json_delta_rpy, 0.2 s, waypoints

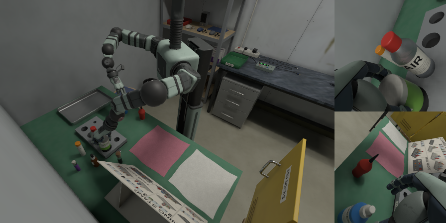R 374 -59 159, 0 0 -100, -25 97 0, 64, tips 13 1 105, 20 77 106, 5 78 105, -9 34 55. L 527 214 90, 0 0 -100, -100 0 0, 47, tips 13 -9 104, 20 -69 105, 5 -69 105, -8 -36 46. Base. Camera 435 806 801, -30 -67 -68, -93 37 4

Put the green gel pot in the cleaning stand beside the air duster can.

{"right": {"thumb": {"thumb_x": 0.1, "thumb_y": -0.1, "thumb_z": 0.0}, "index": {"index_x": 0.0, "index_y": 0.2, "index_z": 0.0}, "middle": {"middle_x": 0.0, "middle_y": -0.2, "middle_z": 0.0}, "ring": {"ring_x": 0.0, "ring_y": 0.1, "ring_z": 0.0}}, "left": {"position": {"x": -1.1, "y": -0.1, "z": -4.8}, "grip": 0.40, "thumb": {"thumb_x": 1.6, "thumb_y": -26.2, "thumb_z": -4.9}, "index": {"index_x": -1.3, "index_y": 14.2, "index_z": -1.9}, "middle": {"middle_x": -0.1, "middle_y": 13.3, "middle_z": -2.9}, "ring": {"ring_x": 0.0, "ring_y": 0.4, "ring_z": 0.3}}, "base": {"forward": -0.1, "left": 0.0, "turn_left": 0.0}}
